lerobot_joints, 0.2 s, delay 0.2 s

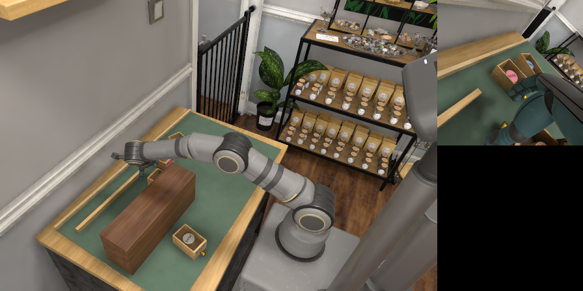R joints -8 57 -1 59 -39 64 113, 631 -20 77, 12 5 -99, 9 -99 -4, 66, tips 12 0 105, 18 78 105, 3 78 106. Torso joints 480. Base. Camera 98 594 939, 29 -68 -68, -89 -45 7
{"j1.pos": -8.3, "j2.pos": 57.2, "j3.pos": -0.6, "j4.pos": 59.3, "j5.pos": -38.8, "j6.pos": 64.5, "j7.pos": 112.7, "grip.pos": 82, "thumb_x.pos": 12.3, "thumb_y.pos": -0.3, "thumb_z.pos": 104.6, "index_x.pos": 18.0, "index_y.pos": 78.3, "index_z.pos": 105.4, "middle_x.pos": 3.0, "middle_y.pos": 78.4, "middle_z.pos": 105.6, "t1.pos": 480.1, "forward.pos": 0.0, "left.pos": 0.0, "turn_left.pos": 0.0}

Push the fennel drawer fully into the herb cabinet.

{"j1.pos": -2.1, "j2.pos": 62.7, "j3.pos": 4.9, "j4.pos": 49.9, "j5.pos": -37.6, "j6.pos": 63.2, "j7.pos": 87.8, "grip.pos": 82, "thumb_x.pos": 12.3, "thumb_y.pos": 0.0, "thumb_z.pos": 104.7, "index_x.pos": 17.9, "index_y.pos": 79.0, "index_z.pos": 105.3, "middle_x.pos": 3.0, "middle_y.pos": 78.6, "middle_z.pos": 105.7, "t1.pos": 480.1, "forward.pos": 0.0, "left.pos": 0.1, "turn_left.pos": 0.0}
